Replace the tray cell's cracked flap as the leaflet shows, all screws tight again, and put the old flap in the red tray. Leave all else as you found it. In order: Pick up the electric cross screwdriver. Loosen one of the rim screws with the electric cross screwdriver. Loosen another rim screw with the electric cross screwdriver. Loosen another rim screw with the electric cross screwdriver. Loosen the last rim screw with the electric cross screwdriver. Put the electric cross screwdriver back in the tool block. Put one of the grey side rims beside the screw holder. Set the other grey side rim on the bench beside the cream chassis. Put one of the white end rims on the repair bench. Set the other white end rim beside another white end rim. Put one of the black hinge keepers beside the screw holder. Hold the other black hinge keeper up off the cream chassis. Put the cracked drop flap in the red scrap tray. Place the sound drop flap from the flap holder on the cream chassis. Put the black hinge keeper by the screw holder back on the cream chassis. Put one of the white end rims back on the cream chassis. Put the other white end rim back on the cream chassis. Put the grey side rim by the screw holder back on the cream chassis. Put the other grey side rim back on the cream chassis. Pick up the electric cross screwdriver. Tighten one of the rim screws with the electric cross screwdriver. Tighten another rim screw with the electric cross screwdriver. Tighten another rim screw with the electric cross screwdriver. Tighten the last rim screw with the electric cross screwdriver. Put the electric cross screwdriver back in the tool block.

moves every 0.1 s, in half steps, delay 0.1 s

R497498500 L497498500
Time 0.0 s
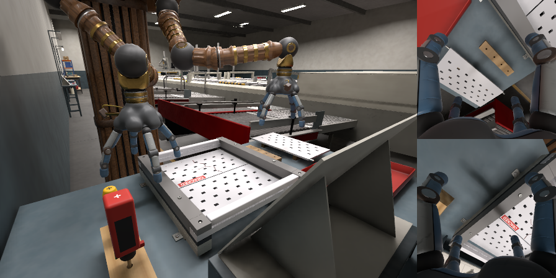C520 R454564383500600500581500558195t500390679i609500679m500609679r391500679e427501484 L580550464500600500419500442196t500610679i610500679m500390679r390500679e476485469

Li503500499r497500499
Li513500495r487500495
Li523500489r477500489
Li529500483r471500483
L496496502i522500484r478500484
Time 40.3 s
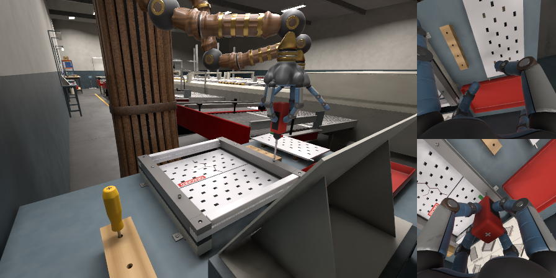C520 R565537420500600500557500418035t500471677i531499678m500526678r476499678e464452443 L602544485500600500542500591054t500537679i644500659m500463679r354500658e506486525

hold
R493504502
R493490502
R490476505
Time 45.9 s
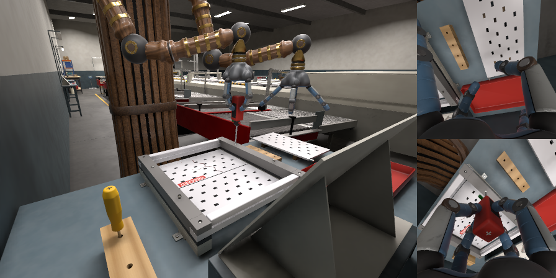C520 R534536465501600500557499418035t500473677i530498678m502527678r476498677e430479462 L602544485500600500542500591054t500537679i644500659m500463679r354500658e507486525

hold
R493518499
R493516499
hold
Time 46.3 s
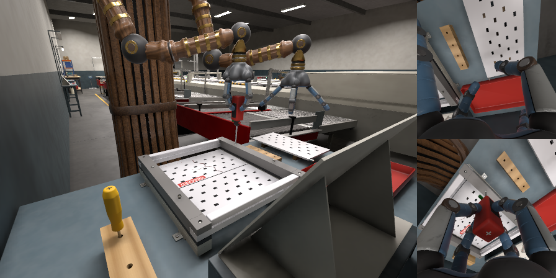C520 R534536465501600500557499418035t500473677i530498678m502527678r476498678e430479462 L602544485500600500542500591054t500537679i644500659m500463679r354500658e507486525

hold
hold
hold
R492500500
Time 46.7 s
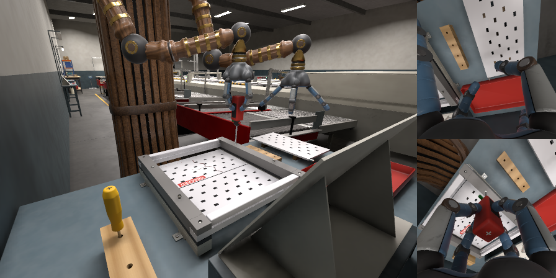C520 R534536465501600500557499418035t500473677i530498678m502527678r476498678e430479462 L602544485500600500542500591054t500537679i644500659m500463679r354500658e507486525

R490486499
R484478491
R468476482
R443486465
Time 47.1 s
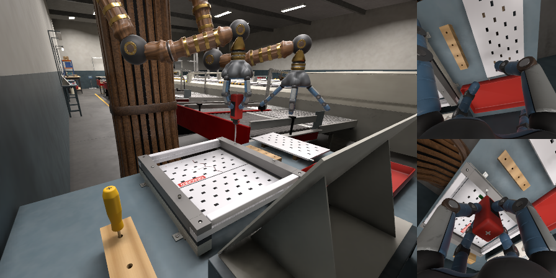C520 R529533461501600500557499418035t500472678i530498678m502527678r476498678e426480462 L603544485500600500542500591054t500537679i644500659m500463679r354500658e507486525

R425494451
R415498442500500500500
R412498439
R411500438500500500500
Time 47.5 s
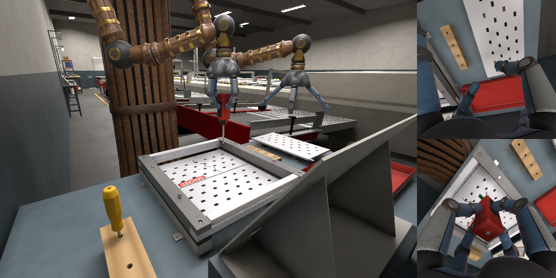C520 R510532448502600500557499418035t500472678i530498678m502527678r476498678e410485461 L602544485500600500542500591054t500537679i644500659m500463679r354500658e507486525

R412500436
R412500436
R412498439
R411498441
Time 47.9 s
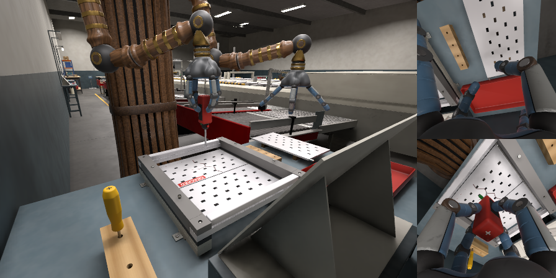C520 R494533436502600500557499418035t500472678i530498678m502527678r476498678e394488463 L602544485500600500542500591054t500537679i644500659m500463679r354500658e507486525

R411500438
R411500438
R411498438500500500500
R411498438
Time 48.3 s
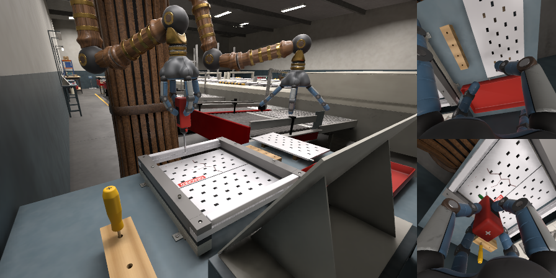C520 R474533422503600500558499418035t500472678i530498678m502527678r476498678e381489466 L602544485500600500542500591054t500537679i644500659m500463679r354500658e507486525

R412500439
R415500442
R424498447e468498506
R441498460497502500500
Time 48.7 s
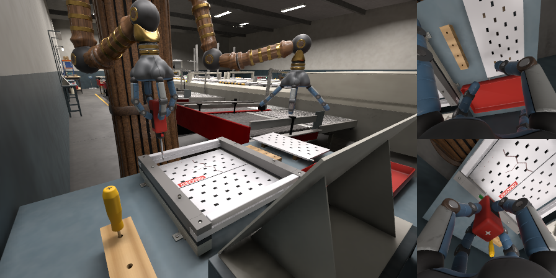C520 R456533409503600500557499418035t500472678i530498678m502527678r476498678e373488469 L602544485500600500542500591054t500537679i644500659m500463679r354500658e507486525

R461498475
R480498487
hold
hold
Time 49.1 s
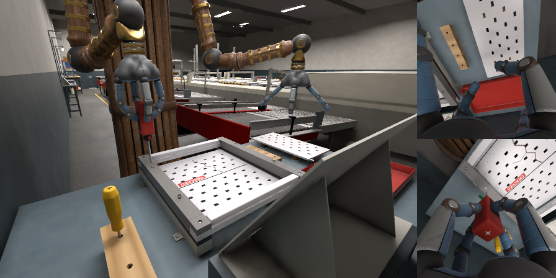C520 R451533405503600500557498418035t500472678i530498678m502527678r476498678e371488470 L602544485500600500542500591054t500537679i644500659m500463679r354500658e507486525

hold
hold
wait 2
R499500501
hold
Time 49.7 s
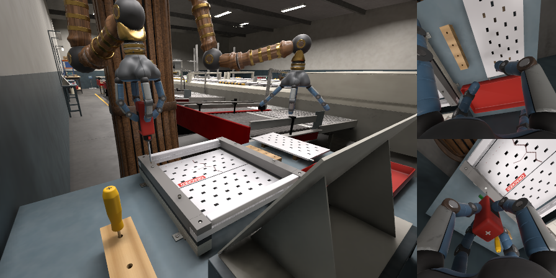C520 R451533405503600499557498418035t500472678i530498678m502527678r476498678e371488470 L602544485500600500542500591054t500537679i644500659m500463679r354500658e507486525

hold
hold
R499494513499500501500
R501494523497498503500
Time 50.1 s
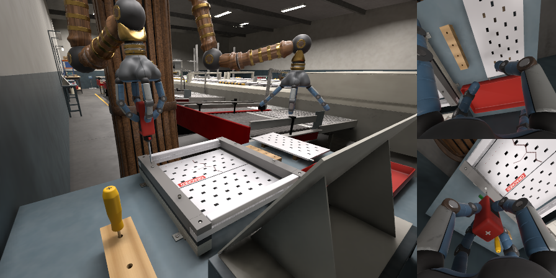C520 R451533407502600499557498418035t500472678i530498678m502527678r476498678e370488470 L602544485500600500542500591054t500537679i644500659m500463679r354500658e507486525

R499498518497500503500
R499502507
R497504500
R497506500
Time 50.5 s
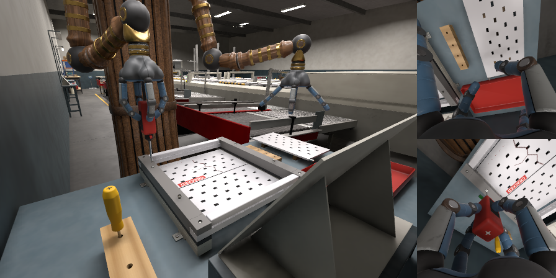C520 R451534408501600498557498418035t500472678i530498678m502527678r476498678e370488470 L602544485500600500542500591054t500537679i644500659m500463679r354500658e507486525

R497510500
R496514502
R496516502
R497516500
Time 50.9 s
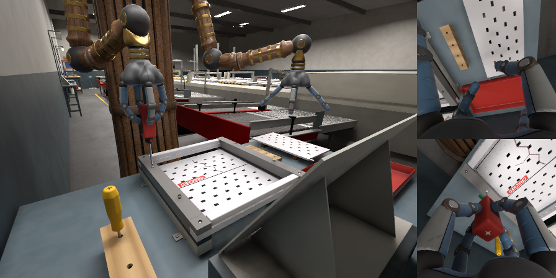C520 R451537408501600498557498418035t500472678i530498678m502527678r476498678e369487471 L602544485500600500542500591054t500537679i644500659m500463679r354500658e507486525

R497510500
hold
hold
hold
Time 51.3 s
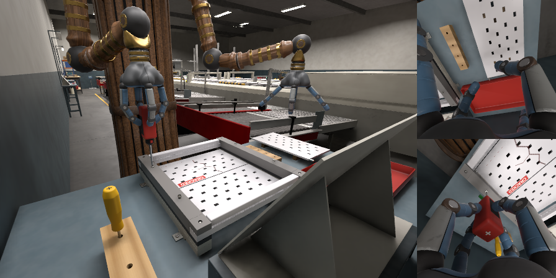C520 R452537408501600498557498418035t500472678i530498678m502527678r476498678e369487471 L602544486500600500542500591054t500537679i644500659m500463679r354500658e507485525

hold
hold
hold
hold
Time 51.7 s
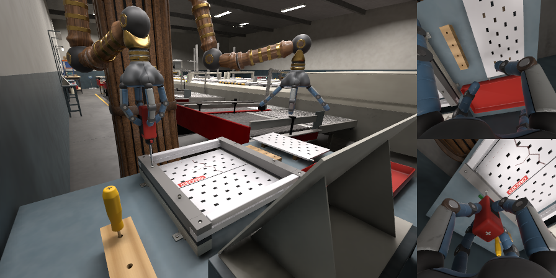C520 R452537408501600498557498418035t500472678i530498678m502527678r476498678e369487470 L602544485500600500542500591054t500537679i644500659m500463679r354500658e507485525

R496510502
hold
R496510502
hold
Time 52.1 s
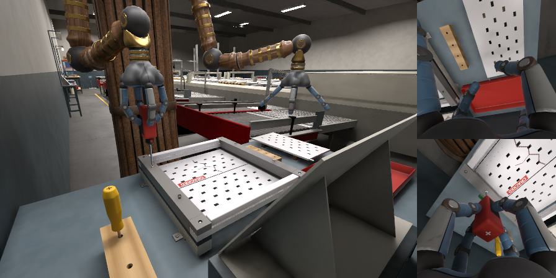C520 R452537408501600498557498418035t500472678i530498678m502527678r476498678e369488470 L602544485500600500542500591054t500537679i644500659m500463679r354500658e507486525

R494510500
R494510500
hold
R496510502
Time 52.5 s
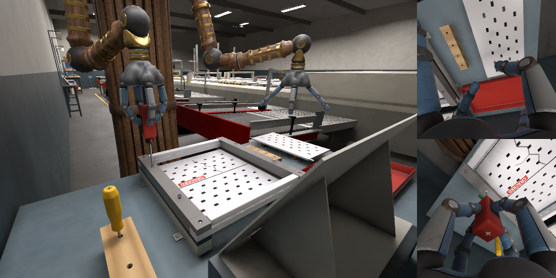C520 R452537408501600498557498418035t500472678i530498678m502527678r476498678e369488470 L602544485500600500542500591054t500537679i644500659m500463679r354500658e507486525

hold
R496510502
hold
hold
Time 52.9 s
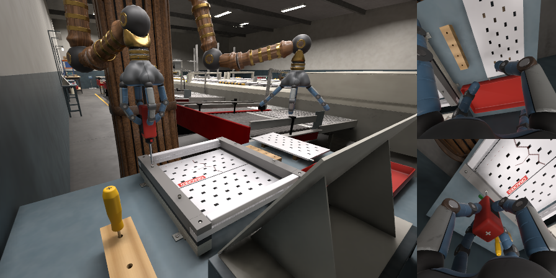C520 R452537408501600498557498418035t500472678i530498678m502527678r476498678e369488470 L602544485500600500542500591054t500537679i644500659m500463679r354500658e507486525

R496510499
hold
R496508502
hold
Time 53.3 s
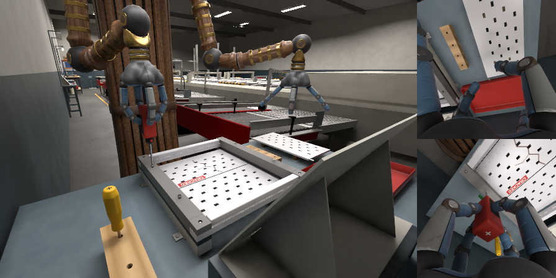C520 R452537408501600498557498418035t500472678i530498678m502527678r476498678e369488470 L602544485500600500542500591054t500537679i644500659m500463679r354500658e507486525

hold
hold
hold
hold
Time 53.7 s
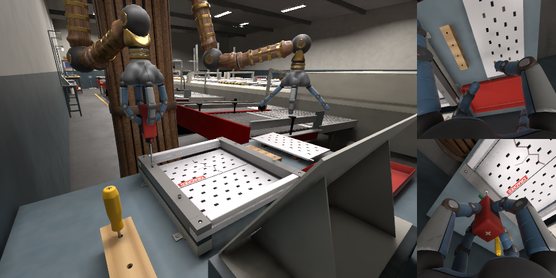C520 R452536408501600498557498418035t500472678i530498678m502527678r476498678e369488470 L602544485500600500542500591054t500537679i644500659m500463679r354500658e507486525

R494508500
hold
hold
hold
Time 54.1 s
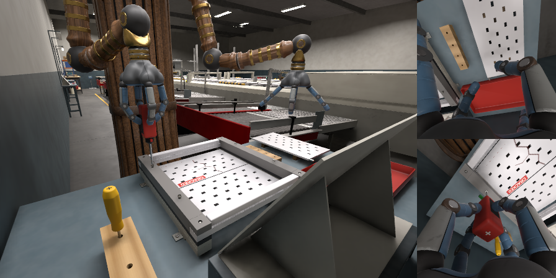C520 R452536408501600498557498418035t500472678i530498678m502527678r476498678e369488470 L602544485500600500542500591054t500537679i644500659m500463679r354500658e507486525

hold
hold
R496494502
R496480499500498500500
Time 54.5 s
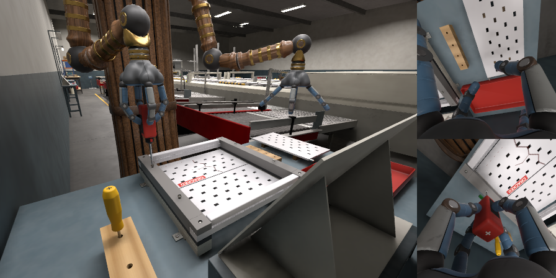C520 R451535408501600498557498418035t500472678i530498678m502527678r476498678e369488470 L602544485500600500542500591054t500537679i644500659m500463679r354500658e507486525

R502474486500492500500
R507478469500486500500
R513488447500476500500
R518494430500468500500
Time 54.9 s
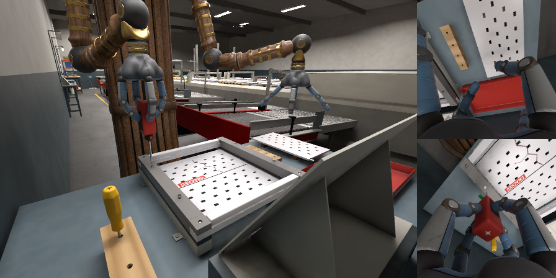C520 R454532399501600498569498427035t500472678i530498678m502527678r476498678e375488467 L602544485500600500542500591054t500537679i644500659m500463679r354500658e507486525

R522496422500464500500
R523496418500464500500
R521496417499464499500
R520496418497464500500
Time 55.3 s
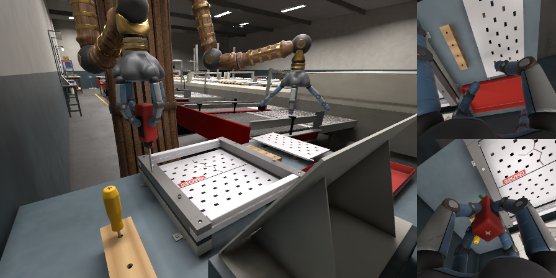C520 R459532383501600500585499447035t500472678i530498678m502527678r476498678e390488458 L602544485500600500542500591054t500537679i644500659m500463679r354500658e507486525

R520496418497464500500
R520494418499464499500
R520494418499462499500
R523496418497462500500
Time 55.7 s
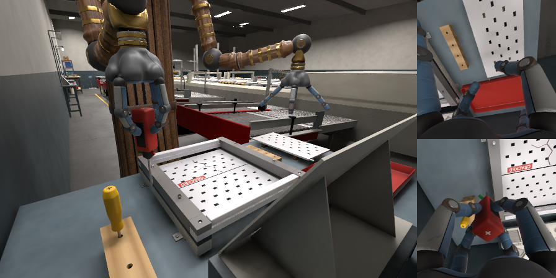C520 R465532362502600500597498477035t500472678i530498678m502527678r476498678e405485447 L602544485500600500542500591054t500537679i644500659m500463679r354500658e507486525

R523496418497464500500
R520496418496464499500
R515496421496464499500
R509494425499464499500
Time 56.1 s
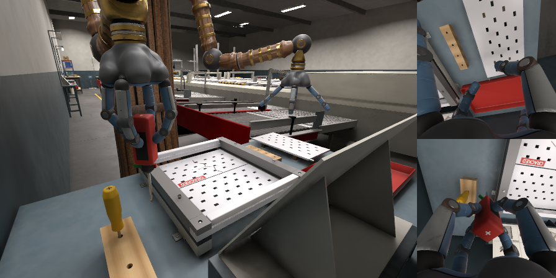C520 R469532346502600500600498502035t500472678i530498678m502527678r476498678e416479434 L602544485500600500542500591054t500537679i644500659m500463679r354500658e507486525

R504494430499464499500
R498496434497464500500
R493496437497462500500
R489496441499462499500e517472451
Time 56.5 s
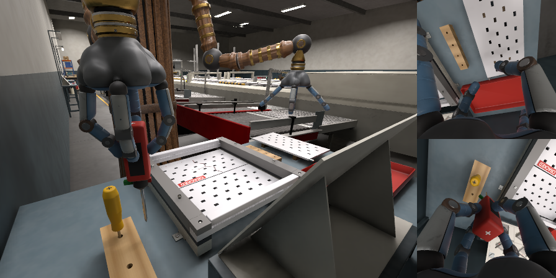C520 R470532328502600501594498535035t500472678i530498678m502527678r476498678e421473422 L602544485500600500542500591054t500537679i644500659m500463679r354500658e506486525

R485498446499466499500e513474455
R483502450497468500500e506474457
R487510458497474500500
R490520472499482499500
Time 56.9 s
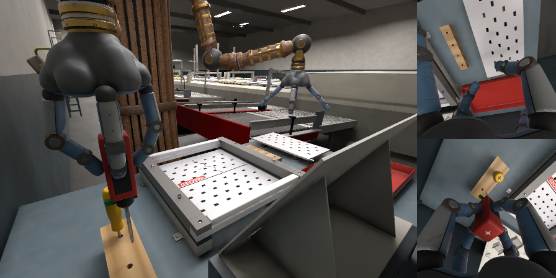C520 R467534319501600501584498554035t500472678i530498678m502527678r476498678e423468413 L602544485500600500542500591054t500537679i644500659m500463679r354500658e506486525

R494528486499490499500
R497530497
R497516503
hold
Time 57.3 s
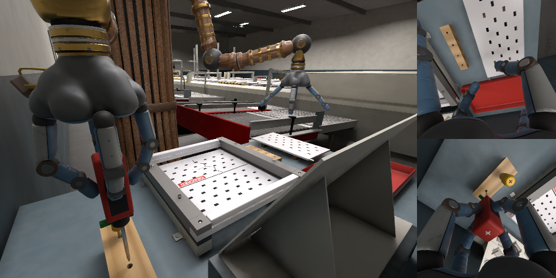C520 R467540316502600501582498557035t500472678i530498678m502527678r476498678e422467411 L602544485500600500542500591054t500537679i644500659m500463679r354500658e506486526

hold
hold
R499506501
R500516500501500501500
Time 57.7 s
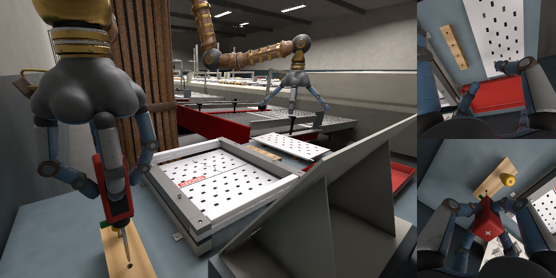C520 R467541317502600501582498557035t500472678i530498678m502527678r476498678e422467411 L602544485500600500542500591054t500537679i644500659m500463679r354500658e506486526

R499522499
R499524499
R497534503
R497544503
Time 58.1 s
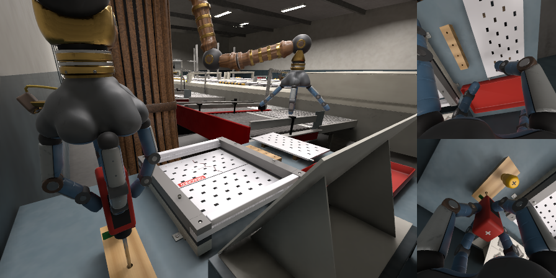C520 R467549316501600502582498557035t500472678i530498678m502527678r476498678e422466410 L602544485500600500542500591054t500537679i644500659m500463679r354500658e506486525

R497544503
R497536503
R497526503
R499518501
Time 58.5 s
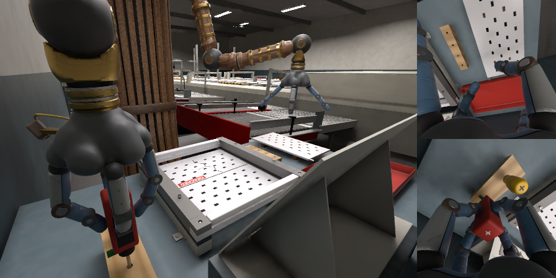C520 R467558316501600502582498557035t500472678i530498678m502527678r476498678e422465408 L602544485500600500542500591054t500537679i644500659m500463679r354500658e506486525

R497506500
hold
hold
hold
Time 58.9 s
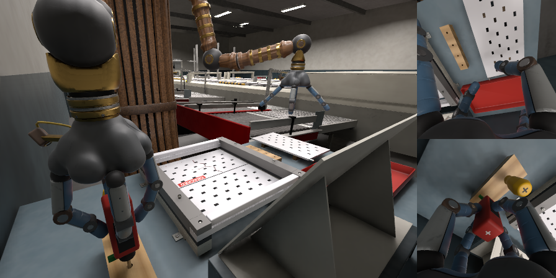C520 R467558316501600502582498557036t500472678i531498678m502527678r475498678e422465408 L602544485500600500542500591054t500537679i644500659m500463679r354500658e506486525

R499498501t500511494i483501492m499482491r517501491
Rt500499500i499500500m500499500r501500500
Ri501500500m500501500r499500500
Rt500499500i501500500m500501500r499500500
Rt500499499i501500499m500501499r499500499
Rt500498499i502500499m500502499r498500499
Rt500490500i509501500m499511500r487501500
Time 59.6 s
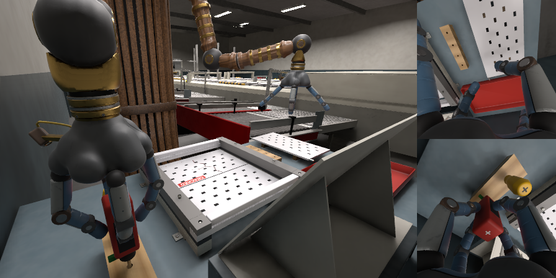C520 R467558316501600502582498557041t500469677i533498678m502530678r472498678e422464408 L602544485500600500542500591054t500537679i644500659m500463679r354500658e506486525

Rt500490501i510502501m499512501r486502501
Rt500493501i507502501m499508501r489502501
Ri501501501r496501501
R497488503m499501500 L490496496500502500500
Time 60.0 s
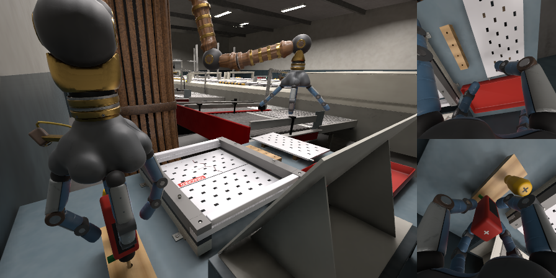C520 R467558316501600502582498557061t500459678i542500679m501540679r459499679e422464408 L602544485500600500542500591054t500537679i644500659m500463679r354500658e506486525

R497470503 L477494484500506500500
R497450503 L456490468500512500500
R496432502 L435486452500518500500
R496424502 L424484441499520499500
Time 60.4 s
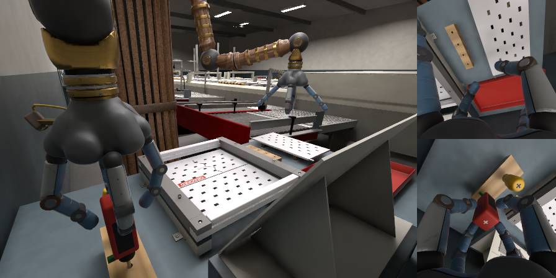C520 R467546316501600501582498557062t500459678i541500679m500541679r459499679e422466410 L591541476500600500552500585054t500537679i644500659m500463679r354500658e501487526

R497424500 L418482436500522500500
R499434510 L416482435500524500500
R500450524 L416484435499524501500
R500470551e502520534 L419484437499522501500
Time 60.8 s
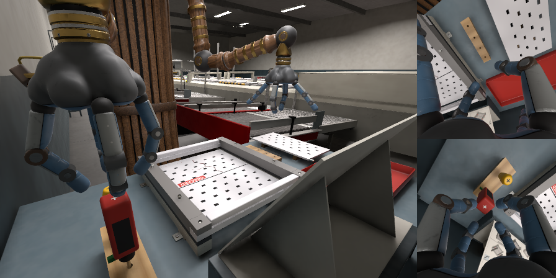C520 R467534319502600501582498557062t500459678i541500679m500541679r459499679e421468413 L575538463501600500565500576054t500537679i644500659m500463679r354500658e494488527

R501486582500500503500 L424484441499522501500
R501496603 L435486452499518501500
R500502610 L455488467499512501500
R500504613 L474494481499508501500
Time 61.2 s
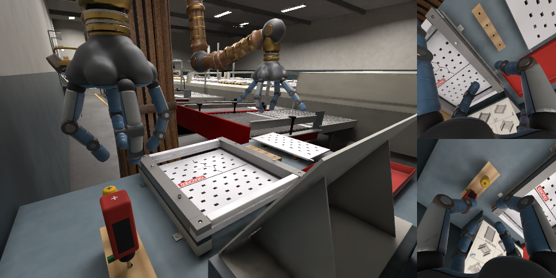C520 R467532342501600500582500557062t500459678i541500679m500541679r459499679e416478429 L561535452501600500575500566054t500537679i644500659m500463679r354500658e491488527

R501504612 L490498493
R500504608501500501500
R501506603
R500504586
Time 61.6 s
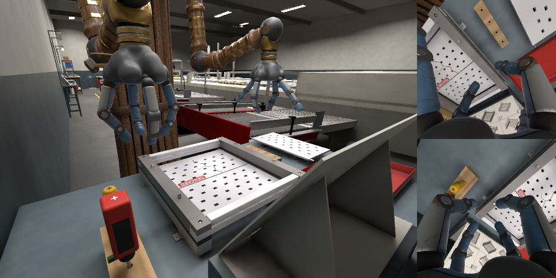C520 R467532365500600499582500557062t500459678i541500679m500541679r459499679e406485444 L560535451500600499576500565054t500537679i644500659m500463679r354500658e491488526

R500502562
R499502537
R499502516
hold
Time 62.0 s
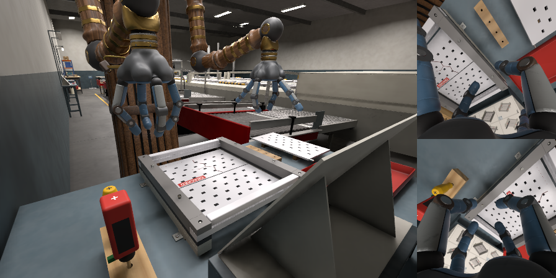C520 R468533372500600500582500557062t500459678i541500679m500541679r459499679e402486449 L560535451500600499576500565054t500537679i644500659m500463679r354500658e491488526

R497500500500500500500
hold
R497498503
hold
